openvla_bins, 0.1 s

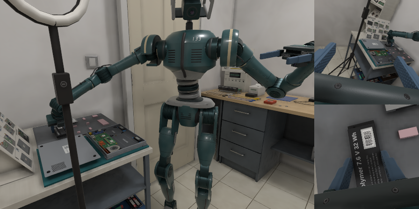R -561 141 1011, -35 67 66, 78 -18 60, 53. L 409 -160 606, -98 20 -9, -16 -37 92, 110. Base. Camera 1234, -2 -96 -27

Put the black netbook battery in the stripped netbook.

128 126 127 128 128 128 99 128 128 128 128 128 128 255 128 128 128
